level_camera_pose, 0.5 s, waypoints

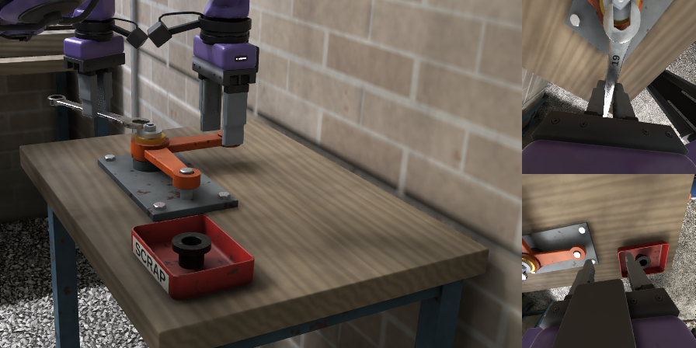R -40 302 963, 0 100 0, 49 0 -87, 58. L -269 357 1229, 0 100 0, -58 0 -81, 19. Base. Camera 450, 2 35 93, 100 -5 0
R490575491500600500549500413058 L433589557500600500442500419019 B500500500

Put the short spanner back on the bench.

L443590570500600500486500401000
